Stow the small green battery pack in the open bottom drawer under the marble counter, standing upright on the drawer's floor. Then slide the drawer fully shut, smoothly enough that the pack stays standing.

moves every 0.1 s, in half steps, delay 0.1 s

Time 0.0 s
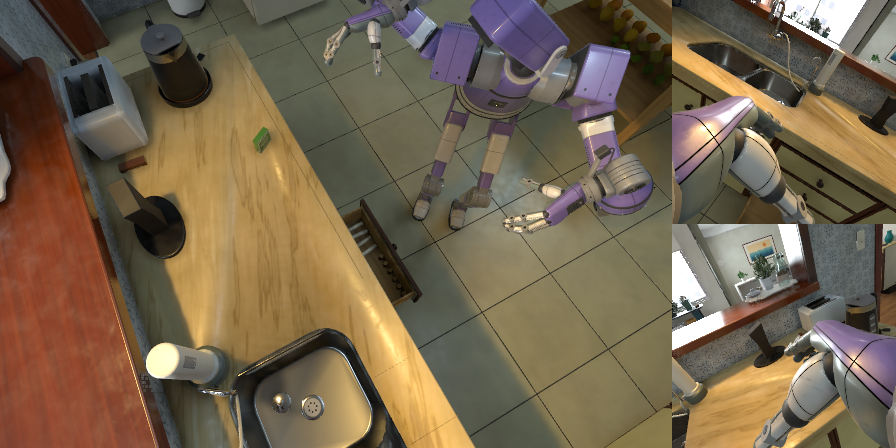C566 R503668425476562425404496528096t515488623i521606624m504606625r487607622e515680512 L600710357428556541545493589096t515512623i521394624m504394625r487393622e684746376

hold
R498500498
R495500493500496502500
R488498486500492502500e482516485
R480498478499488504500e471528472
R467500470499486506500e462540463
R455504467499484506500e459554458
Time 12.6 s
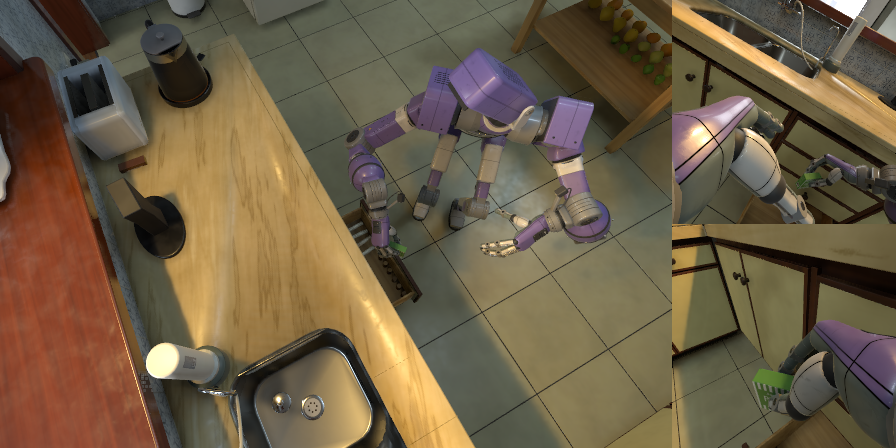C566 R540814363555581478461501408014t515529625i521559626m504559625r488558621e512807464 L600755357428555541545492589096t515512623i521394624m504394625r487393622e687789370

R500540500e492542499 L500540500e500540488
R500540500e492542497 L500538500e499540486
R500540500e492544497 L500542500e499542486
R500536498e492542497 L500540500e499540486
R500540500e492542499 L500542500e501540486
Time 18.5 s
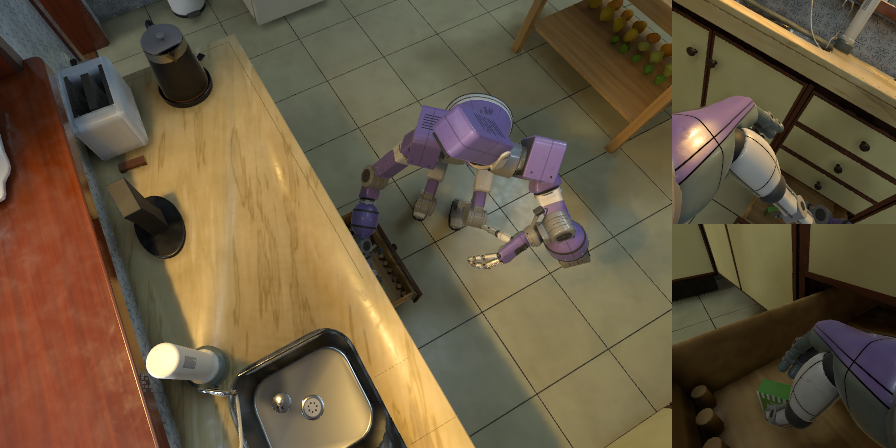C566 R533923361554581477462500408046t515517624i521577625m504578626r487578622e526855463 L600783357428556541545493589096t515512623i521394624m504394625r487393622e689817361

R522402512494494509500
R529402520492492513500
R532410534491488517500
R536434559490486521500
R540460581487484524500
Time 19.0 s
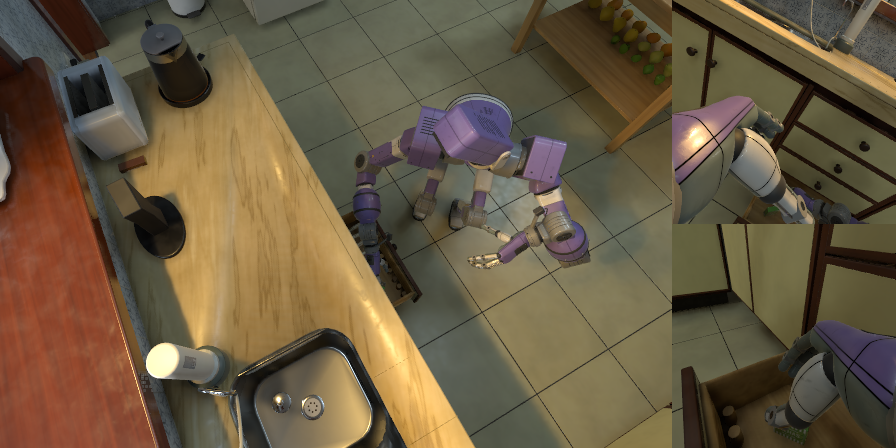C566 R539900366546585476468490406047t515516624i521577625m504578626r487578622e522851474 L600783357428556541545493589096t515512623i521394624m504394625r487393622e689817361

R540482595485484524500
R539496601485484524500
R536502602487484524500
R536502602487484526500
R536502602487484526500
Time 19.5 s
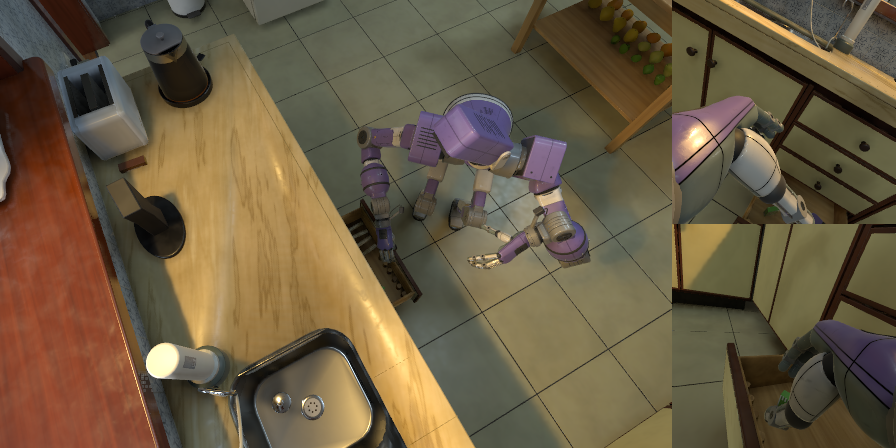C566 R549895393527591469488471405047t515516624i521577625m504578626r487578622e529838504 L600783357428556541545493589096t515512623i521394624m504394625r487393622e689817361

R536506604487484526500
R532512601487484526500
R527522594487484528500
R515542582487484528500
R502562567487484528500
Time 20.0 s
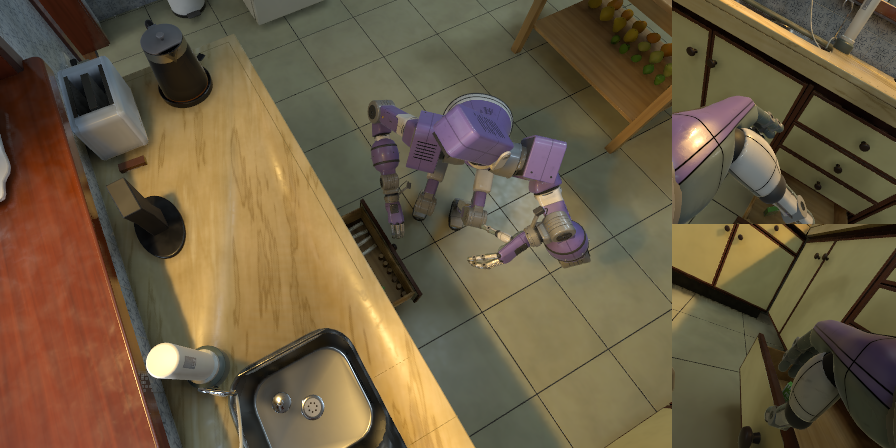C566 R557896416511591461508460409047t515516624i521577625m504578626r487578622e538826521 L600783357428556541545493589096t515512623i521394624m504394625r487393622e689817361

R491580549487484526500
R483592536487484526500
R481592527487486526500
R482580523490488523500
R487558516493490515500
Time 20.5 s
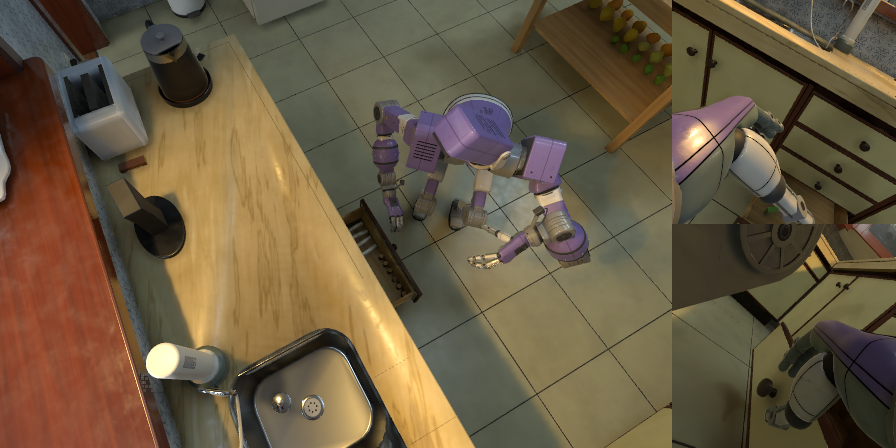C566 R554917429494586449532453418047t515516624i521577625m504578626r487578622e543831520 L600783357428556541545493589096t515512623i521394624m504394625r487393622e689817361

R490540510496494509500
R495520505499498506500
R498506502
hold
R500500500
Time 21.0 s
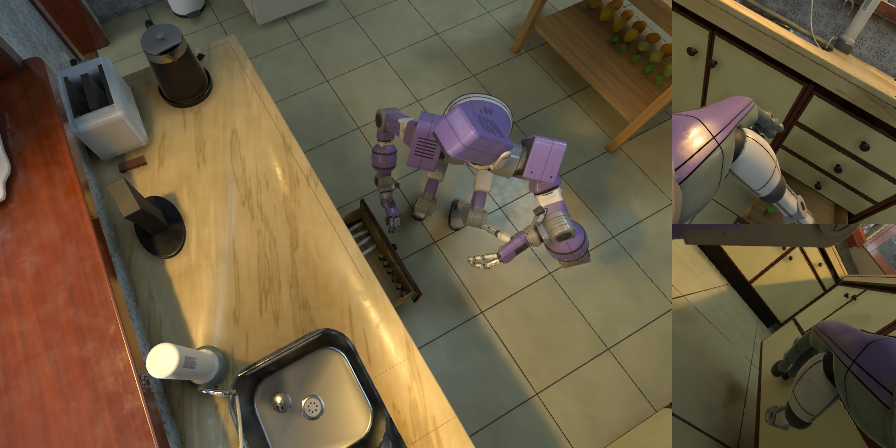C566 R551926431490583445541453422047t515516624i521577625m504578626r487578622e545836516 L600783357428556541545493589096t515512623i521394624m504394625r487393622e689817361

R498500500
R489500494
R478500488
R474502487
R472502485
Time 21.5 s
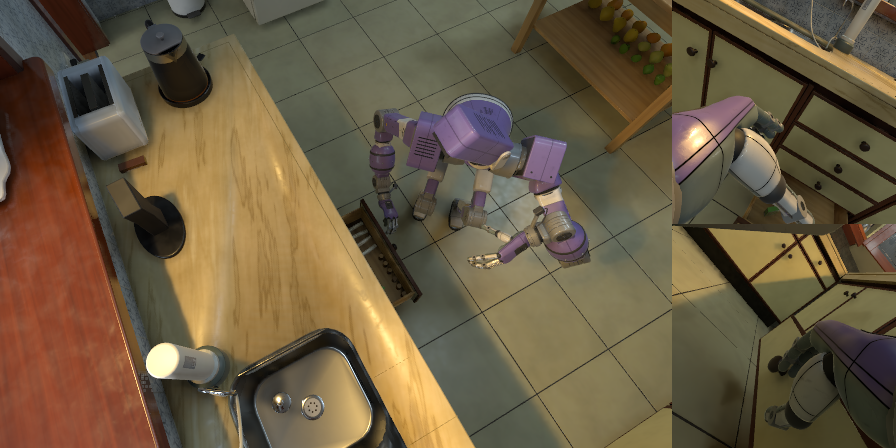C566 R548927430490583445541453421047t515516624i521577625m504578626r487578622e543836515 L600783357428556541545493589096t515512623i521394624m504394625r487393622e689817361

R469502482
R461500481r500501500
R450500475
R443500469500500500500
R437500466
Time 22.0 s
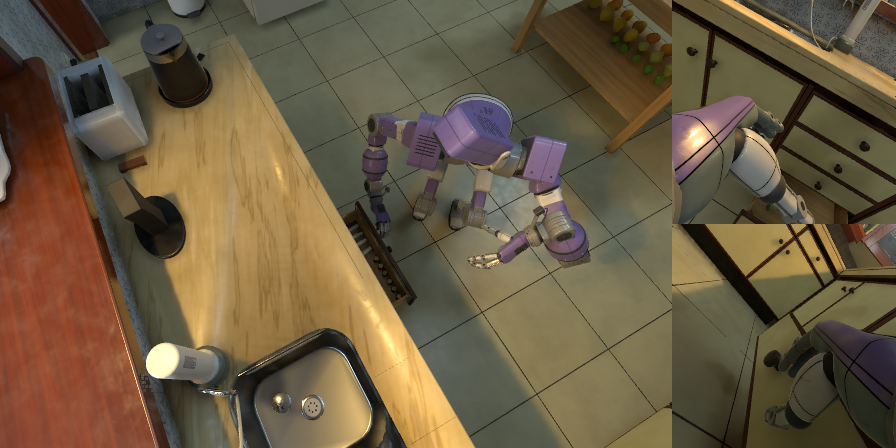C566 R537927424490583445541453422047t515516624i521577625m504578626r489578622e534838510 L600783357428556541545493589096t515512623i521394624m504394625r487393622e689817361

R435500466r498501500
R435500466
R435500466
R437500466r498501500
R437500466
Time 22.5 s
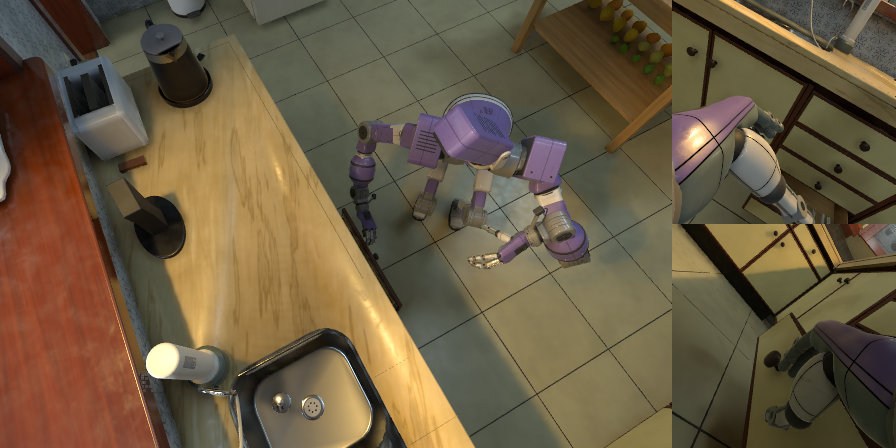C566 R522927416490583445541453422047t515516624i521577625m504578626r488578621e526838502 L600783357428556541545493589096t515512623i521394624m504394625r487393622e689817361

R437500466r498502500
R435500466r498502501
R435500466
R435498466r498502501
R437500466
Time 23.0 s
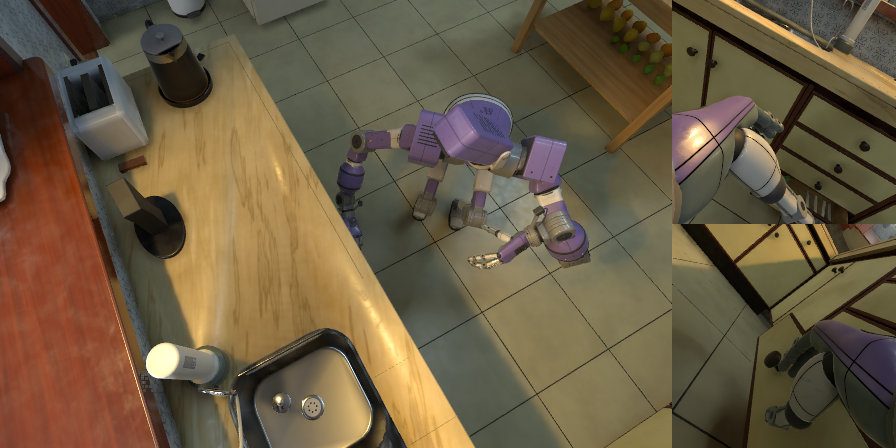C566 R506927408490583445541453422047t515516624i521577625m504578626r487578621e519839492 L600783357428556541545493589096t515512623i521394624m504394625r487393622e689817361

R435500466
R439500468
R444500471
R456500476
R463498479
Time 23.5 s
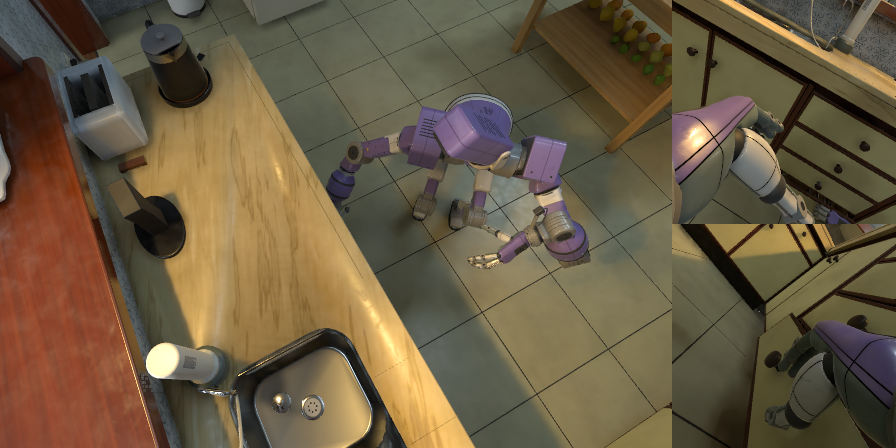C566 R490927399490583445541453422047t515516624i521577625m504578626r487578622e514842477 L600783357428556541545493589096t515512623i521394624m504394625r487393622e689817361

R472498485
R474500487
R476500487
R480500488r499502500
R489498492
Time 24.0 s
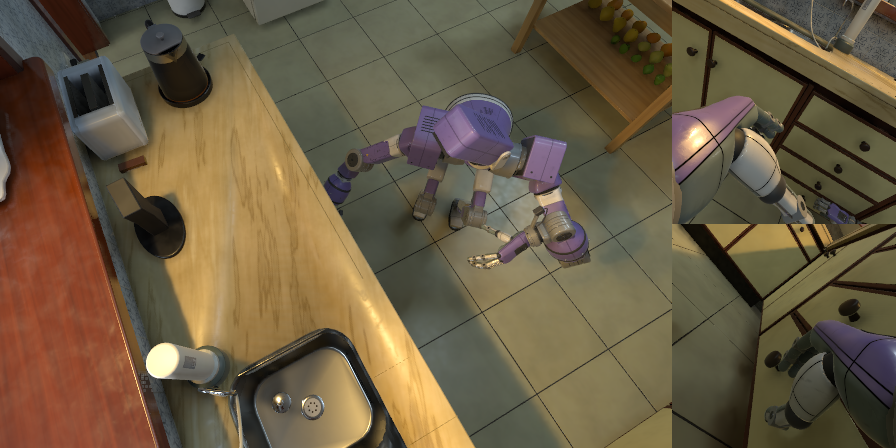C566 R484927396490583445541453422047t515516624i521577625m504578626r487578622e513843471 L600783357428556541545493589096t515512623i521394624m504394625r487393622e689817361

hold
R494500497
Rr498503501
hold
R496498497
R509496504
R526494513
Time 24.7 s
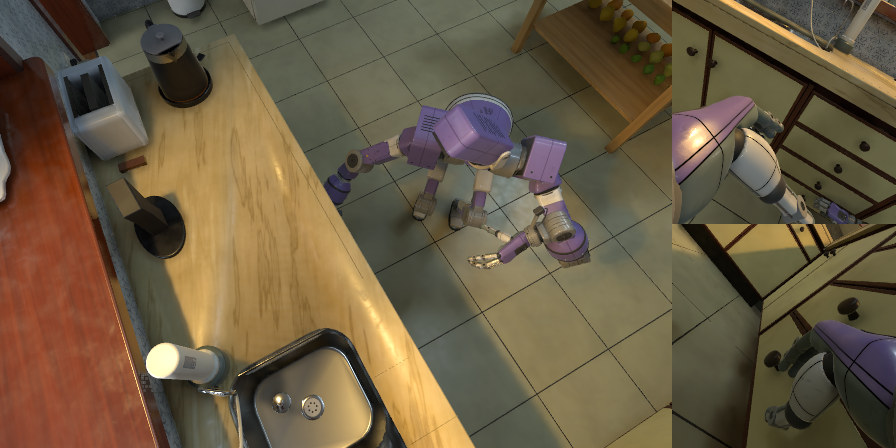C566 R484927396490583445541453422047t515516624i521577625m504578626r488578622e513843470 L600783357428556541545493589096t515512623i521394624m504394625r487393622e689817361

R548488525r499500500
R561476532t500497500i500503500m500502500r501501500
R570462537t500492500i500508500m500508500r501506499
R570452537t500486500i500514500m500513500r501512500
R563448532t500487500i500513500m500513500r501512500
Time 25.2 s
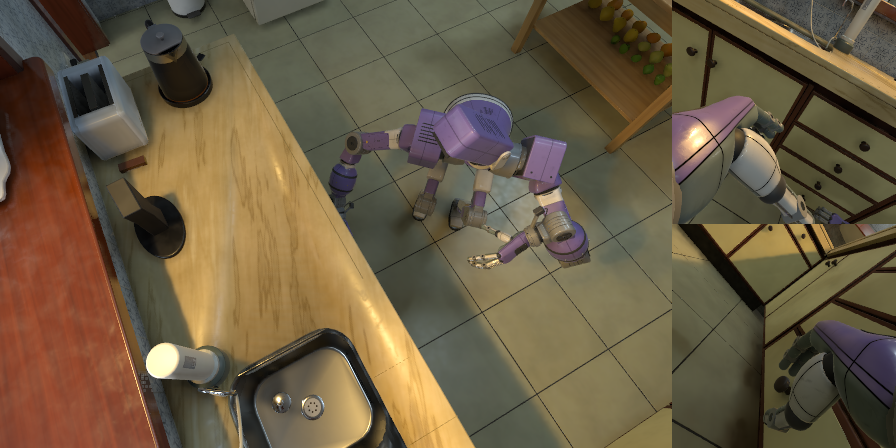C566 R498920404489583446541454421056t515512624i521582625m504582626r487583622e513836487 L600783357428556541545493589096t515512623i521394624m504394625r487393622e689817361

R553450524
R538460517
R524474513
R511486506
hold
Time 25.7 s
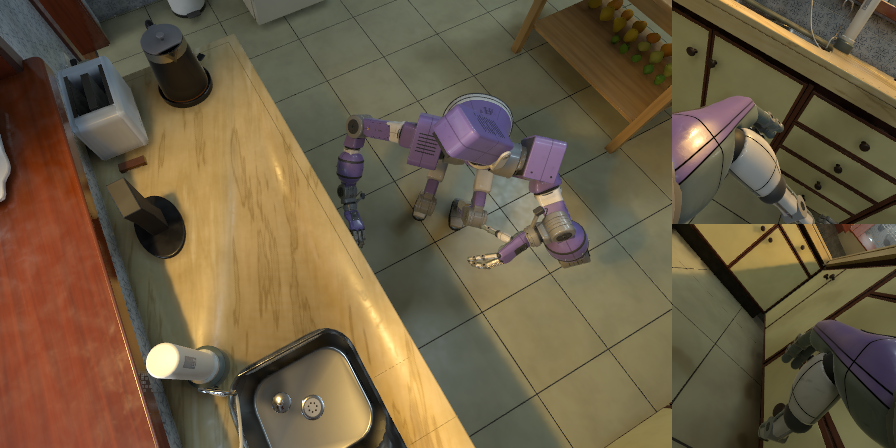C566 R509909410490583446541454421078t515501624i521593625m504593626r488593622e514826501 L600783357428556541545493589096t515512623i521394624m504394625r487393622e689817361

hold
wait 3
R502500500
hold
hold
hold
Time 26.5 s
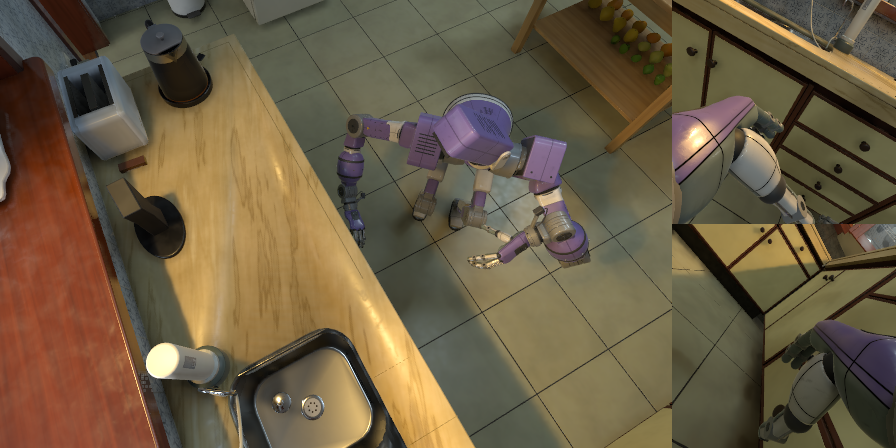C566 R510909409490583445541453422078t515500624i521593625m504593626r488593622e515826501 L600783357428556541545493589096t515512623i521394624m504394625r487393622e689817361

hold
hold
hold
hold
hold
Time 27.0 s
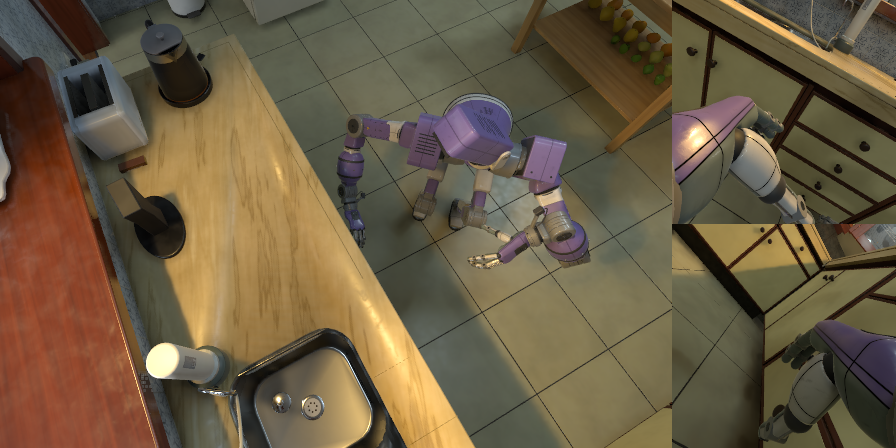C566 R510909409490583445541453422078t515500624i521593625m504593626r488593622e515826501 L600783357428556541545493589096t515512623i521394624m504394625r487393622e689817361

hold
